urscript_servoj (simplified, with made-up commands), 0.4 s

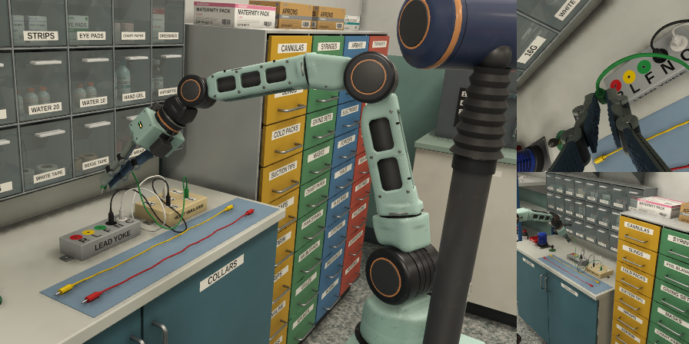R joints 20 15 35 93 4 33 25, 652 155 1069, 61 30 -73, -12 -88 -46, 11. Torso joints 218. Base. Camera -214 887 1431, 52 -80 -29, -83 -56 6
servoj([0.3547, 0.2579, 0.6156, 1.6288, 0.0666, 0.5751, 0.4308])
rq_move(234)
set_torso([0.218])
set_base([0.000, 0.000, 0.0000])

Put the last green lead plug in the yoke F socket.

servoj([0.1061, 0.3844, 0.4431, 1.5289, -0.4895, 0.5779, 0.5406])
rq_move(255)
